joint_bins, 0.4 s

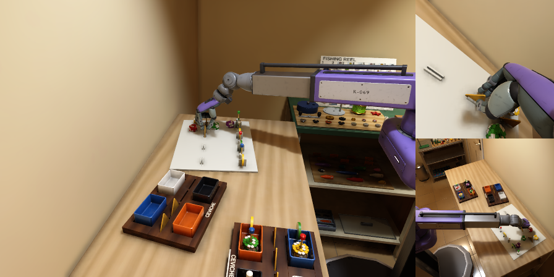R joints 19 84 200 22 -52 -37, 797 -184 51, 0 0 -100, 98 17 0, 12, tips 15 34 122, 23 61 123, 6 62 123, -8 31 78, -18 32 70. Torso joints 687. Base. Camera 522 957 599, 20 -87 -46, -97 -23 1

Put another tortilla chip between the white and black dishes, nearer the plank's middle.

128 126 129 129 130 127 33 128 128 128 128 128 128 128 128 128 128 128 128 128 128 128 128 128 128 128
